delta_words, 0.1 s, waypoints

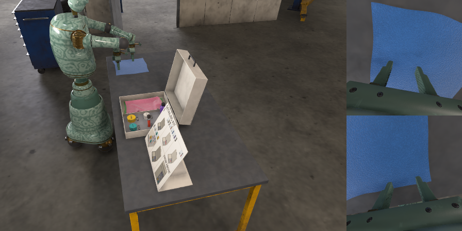R -486 1115 2149, -2 100 -1, 25 -1 -97, 53. L -378 1109 2316, -1 100 -1, 26 0 -97, 53. Base. Camera 1160, 1 61 79, 100 -1 0

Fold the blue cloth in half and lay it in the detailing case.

R right 2 down 6 away 55 L right 64 down 14 near 25 tipright 1 B500501500
